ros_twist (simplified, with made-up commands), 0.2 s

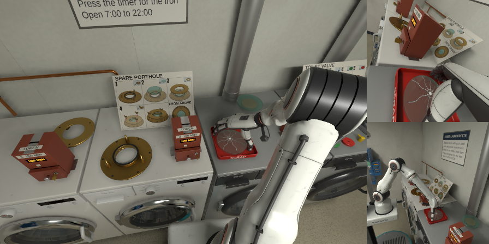R 549 -160 871, 2 2 -100, 61 79 3, 136, tips 22 -27 168, 29 161 170, 6 161 171, -18 162 165, -40 159 138. Base. Head -6 46. Camera 22 147 1587, 69 -7 -72, -10 -99 0

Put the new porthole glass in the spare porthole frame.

twist: {linear: {x: -0.001, y: 0.000, z: 0.075}, angular: {x: -0.01, y: 0.00, z: -0.01}}
gripper: {position: 0.136}
thumb: {thumb_x: 0.000, thumb_y: 0.000, thumb_z: 0.000}
index: {index_x: 0.000, index_y: 0.000, index_z: 0.000}
middle: {middle_x: 0.000, middle_y: 0.000, middle_z: 0.000}
ring: {ring_x: 0.000, ring_y: 0.000, ring_z: 0.000}
little: {little_x: 0.000, little_y: 0.000, little_z: 0.000}
cmd_vel: {linear: {x: 0.000, y: 0.000}, angular: {z: 0.00}}
head: {pan: 0.00, tilt: 0.00}
